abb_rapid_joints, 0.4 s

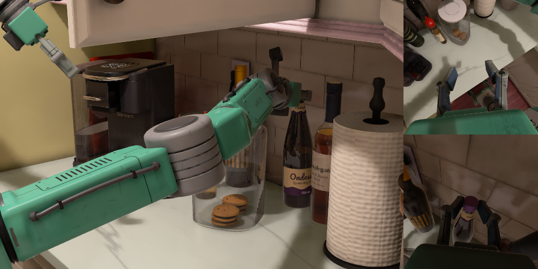R joints 104 21 77 49 -106 -19 -148, 884 -208 265, 93 28 -22, 29 -96 0, 30. L joints 130 21 99 105 101 76 -115, 417 -23 359, 51 -40 -76, -49 -86 12, 58. Torso joints 274. Base. Camera -185 -992 560, 67 69 -28, 71 -70 -1
T_ROB_R: MoveAbsJ [104.4,21.0,77.0,48.7,-106.4,-18.6,-147.9], vmax, fine, tool0;
T_ROB_R: g_MoveTo 29.6;
T_ROB_L: MoveAbsJ [130.5,21.1,99.3,104.7,101.0,76.4,-115.2], vmax, fine, tool0;
T_ROB_L: g_MoveTo 57.9;
Set_torso [273.6];
Set_base [0.0,0.0,0.0];

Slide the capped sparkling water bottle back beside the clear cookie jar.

T_ROB_R: MoveAbsJ [104.3,20.9,76.9,48.7,-106.5,-18.5,-147.7], vmax, fine, tool0;
T_ROB_R: g_MoveTo 48.8;
T_ROB_L: MoveAbsJ [130.4,21.1,99.3,104.7,101.0,76.4,-115.2], vmax, fine, tool0;
Set_base [-0.1,0.0,0.0];
